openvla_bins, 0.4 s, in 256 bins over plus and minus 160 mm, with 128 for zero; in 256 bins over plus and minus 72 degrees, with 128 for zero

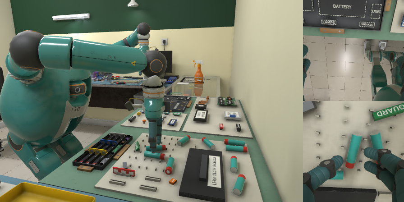R 8 126 631, 1 95 30, 10 -30 95, 30, tips 0 -24 146, 12 23 147, -12 23 146. L -40 -171 1231, 2 97 24, -29 23 -93, 126, tips 0 75 145, 12 -74 147, -12 -74 147. Base. Camera 327, -2 -97 -24

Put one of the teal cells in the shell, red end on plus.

130 145 132 128 127 127 60 128 128 128 128 128 128 128 128 128 128 128 128 128 128 128 255 128 128 128 128 128 128 128 128 128 128 128 128
